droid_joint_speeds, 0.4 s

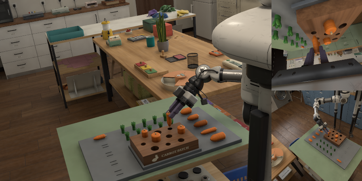R joints 75 82 -92 110 -59 58 123, 711 8 144, 14 75 -64, -98 18 0, 19. Torso joints 679. Base. Camera -287 671 784, 82 -42 -39, -50 -86 -12

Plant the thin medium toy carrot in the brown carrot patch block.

[0.01, -0.12, -0.07, -0.04, -0.04, -0.02, -0.08, 0.88, -0.003, 0.000, 0.000, 0.000]
